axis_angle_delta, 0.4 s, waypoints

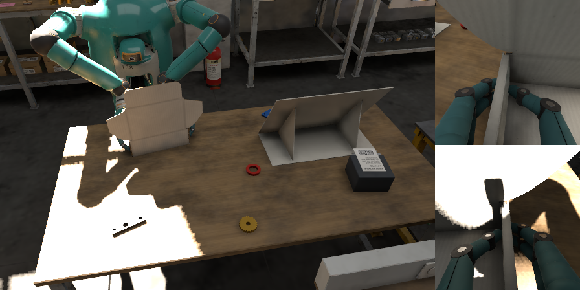R 555 -114 33, 75 -8 -66, -3 -100 9, 5, tips 0 -16 144, 12 7 147, -12 6 147. L 551 106 29, 75 11 -66, 9 -99 -6, 6, tips 0 9 142, 12 -14 146, -12 -14 145. Base. Camera 1597 -118 902, -71 24 -66, 33 94 0

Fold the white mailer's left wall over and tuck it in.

right position: 0.3 -0.3 -1.8; rotation: -0.18 -0.98 0.07 3.6; gripper: 0.0; thumb: 0.0 0.3 -0.1; index: 0.0 -0.7 -0.3; middle: 0.0 -0.6 -0.2
left position: 0.2 0.1 -0.8; rotation: -0.32 -0.64 -0.70 4.5; gripper: 0.0; thumb: 0.0 -0.3 -0.1; index: 0.0 0.9 -0.3; middle: 0.0 0.7 -0.2
base: 0.0 0.0 0.0
